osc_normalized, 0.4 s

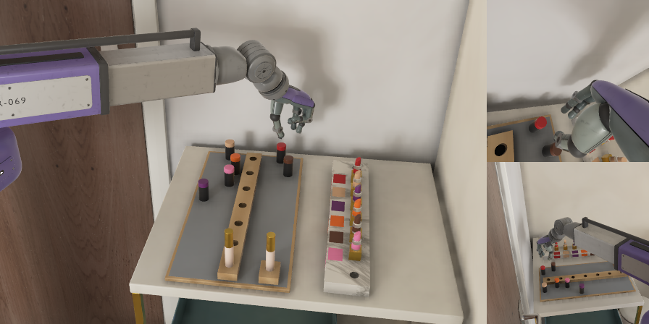R 528 606 927, 0 0 -100, 51 86 0, 30, tips 15 25 122, 24 70 123, 6 70 123, -8 31 78, -18 32 70. Base. Camera 875 -530 1619, -31 77 -55, 93 37 0

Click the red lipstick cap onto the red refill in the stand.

[-0.082, 0.054, -0.151, 0.000, 0.000, 0.000, 0.35, 0.000, 0.000, 0.000, 0.000, 0.000, 0.000, 0.000, 0.000, 0.000, 0.000, 0.000, 0.000, 0.000, 0.000, 0.000, 0.000, 0.000, 0.000]
